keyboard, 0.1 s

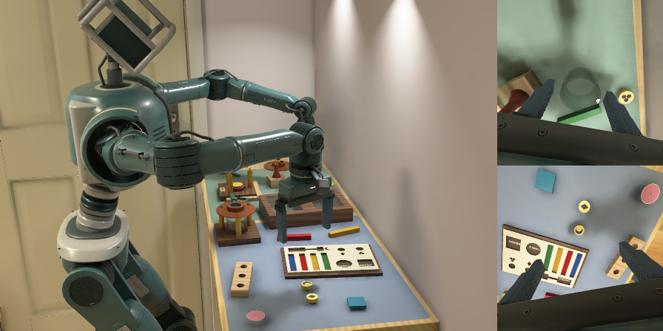R 105 587 1240, -1 100 1, -84 0 -54, 110. L 162 687 1886, 0 100 0, 93 0 -38, 73. Base. Camera 1594, -1 33 94, 100 3 0

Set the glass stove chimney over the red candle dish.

L> f3 s1
